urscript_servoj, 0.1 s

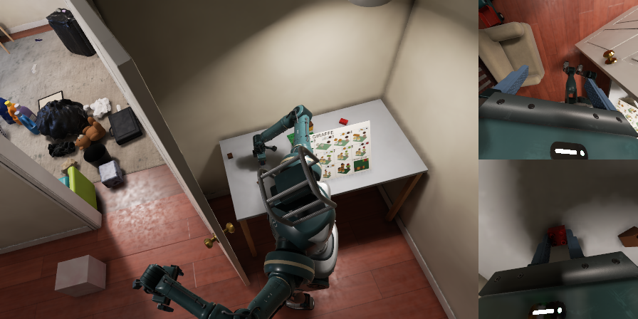R joints 56 87 -96 98 -99 51 -5, 303 -504 21, -1 -1 -100, -33 94 0, 30. L joints -22 133 35 84 129 -99 19, 431 368 491, 0 0 -100, 0 -100 0, 110. Torso joints 427. Base. Camera -2 508 1625, 23 -52 -82, -97 -20 -14
servoj([0.9816, 1.5260, -1.6832, 1.7111, -1.7268, 0.8922, -0.0952]) # right
rq_move(185) # right
servoj([-0.3817, 2.3257, 0.6165, 1.4649, 2.2530, -1.7250, 0.3265]) # left
rq_move(0) # left
set_torso([0.427])
set_base([0.000, 0.000, 0.0000])

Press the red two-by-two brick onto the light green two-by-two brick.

servoj([0.9917, 1.5504, -1.6691, 1.7364, -1.7239, 0.9156, -0.1027]) # right
rq_move(255) # right
servoj([-0.3802, 2.3247, 0.6163, 1.4653, 2.2528, -1.7259, 0.3264]) # left
set_base([0.000, 0.000, 0.0001])
